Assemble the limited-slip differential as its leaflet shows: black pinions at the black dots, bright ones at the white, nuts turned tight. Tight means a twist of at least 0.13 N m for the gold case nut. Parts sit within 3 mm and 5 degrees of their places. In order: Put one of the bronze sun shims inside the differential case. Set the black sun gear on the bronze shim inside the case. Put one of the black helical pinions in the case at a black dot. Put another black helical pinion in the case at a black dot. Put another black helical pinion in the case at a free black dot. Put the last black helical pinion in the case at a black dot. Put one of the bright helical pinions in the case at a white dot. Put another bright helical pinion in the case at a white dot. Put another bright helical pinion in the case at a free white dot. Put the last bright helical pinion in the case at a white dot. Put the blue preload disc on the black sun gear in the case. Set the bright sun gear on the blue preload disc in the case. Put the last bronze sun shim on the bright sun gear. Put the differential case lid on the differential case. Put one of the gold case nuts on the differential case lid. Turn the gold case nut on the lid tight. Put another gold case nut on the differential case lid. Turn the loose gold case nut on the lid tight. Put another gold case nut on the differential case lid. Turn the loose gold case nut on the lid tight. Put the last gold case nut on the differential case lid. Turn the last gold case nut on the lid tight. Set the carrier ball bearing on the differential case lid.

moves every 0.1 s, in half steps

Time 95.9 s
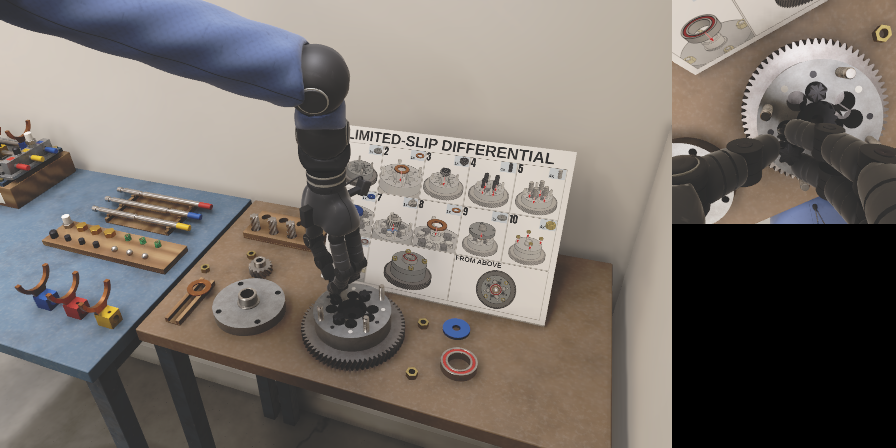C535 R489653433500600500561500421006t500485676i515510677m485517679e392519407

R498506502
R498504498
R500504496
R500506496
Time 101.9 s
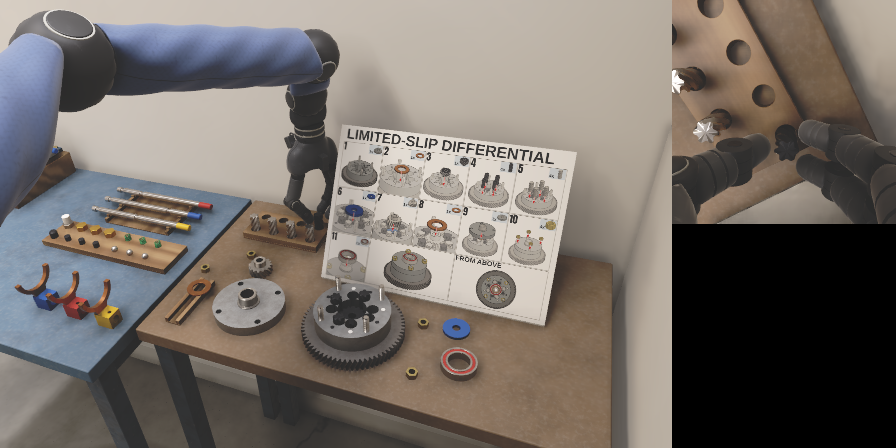C535 R479666501500600500581500559021t500477677i515521678m485521678e411551416

hold
hold
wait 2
Rt500505500i500495500m500496500
hold
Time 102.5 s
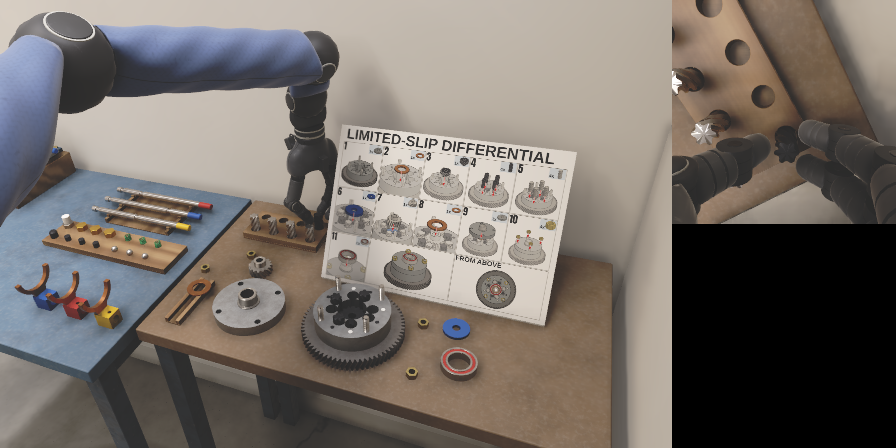C535 R479667501500600500581500559020t500478677i515520678m485521678e411551417

Rt500505500i500495500m500496500
Rt500505500i500495500m500495500
Rt500505500i500495500
Rt500500499i500495500m500500501
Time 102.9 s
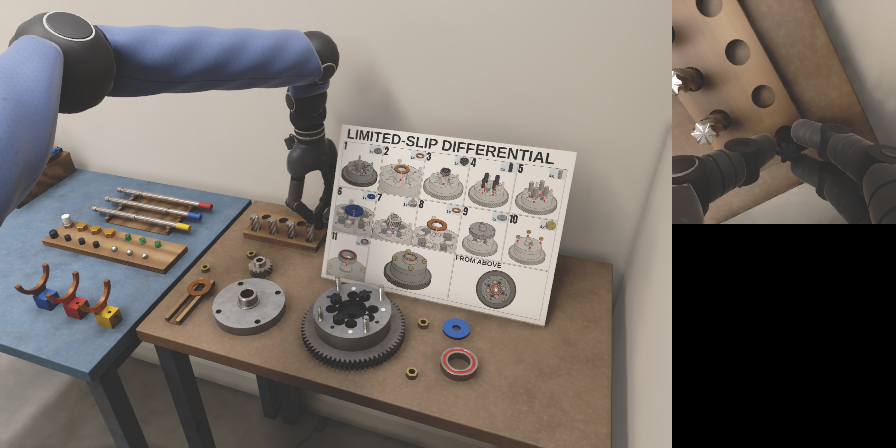C535 R479667501500600500581500559010t500483677i515515678m485517678e411551417

Rt500503498i500498499m500498499
Rt500507497i500496498m500495498
Rt500509497
Rm500495498
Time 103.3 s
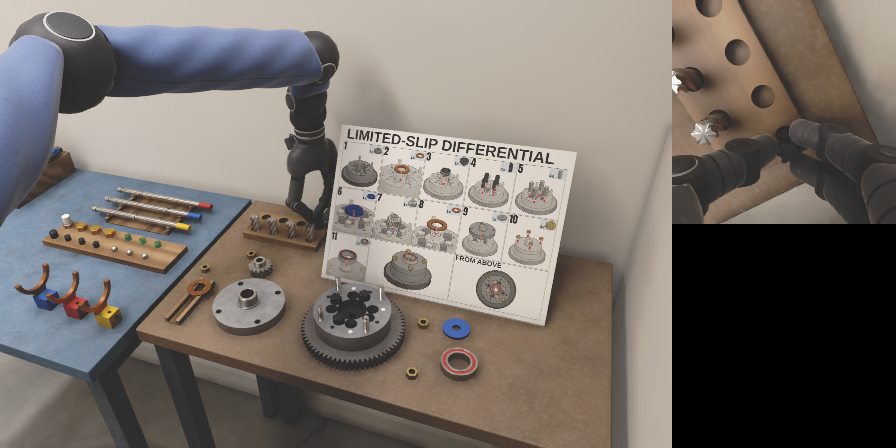C535 R479667501500600500581500559008t500485676i515514678m485516678e411551417

Ri500496498
Rt500506498i500495498m500494498
R498490496
R498482496
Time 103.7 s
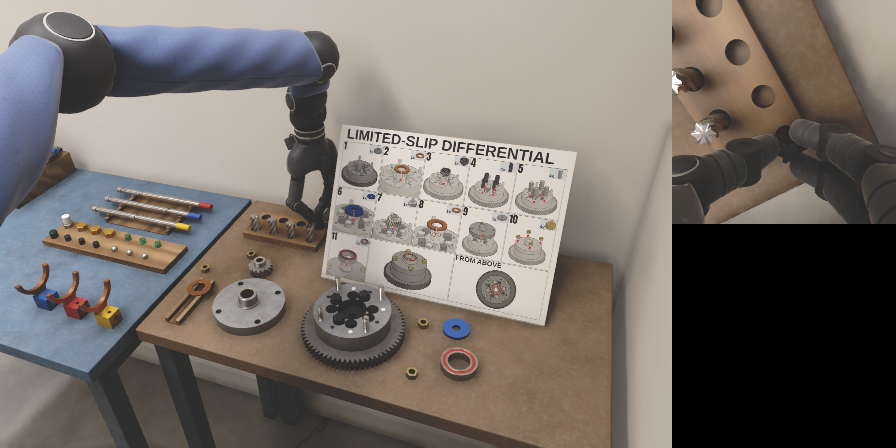C535 R479667501500600500581500559007t500485676i515514678m485516678e411551417

R498464496t500507498e520484496
R498444496500502500500i500494498
R492424481500504500500t500508497m500493497
R481412456500506500500i500493497m500492497e470434485
